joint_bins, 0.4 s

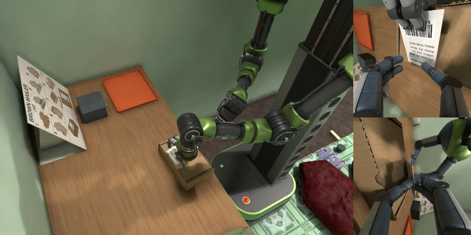R joints -39 -12 110 -22 -66 37, 518 -15 106, 97 8 -22, 22 1 98, 0, tips 0 -5 143, 12 7 146, -12 7 146. L joints -17 26 81 -6 -109 -70, 600 -4 108, 4 -56 -83, -6 83 -56, 37, tips 0 28 145, 12 -26 147, -12 -26 146. Torso joints 652. Base. Camera 915 513 1019, -34 -56 -76, -88 46 5

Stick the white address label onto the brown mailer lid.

128 128 128 128 128 128 0 128 128 128 128 128 128 128 128 128 127 128 118 128 138 130 75 128 128 128 128 128 128 128 128 128 128 128 128 128
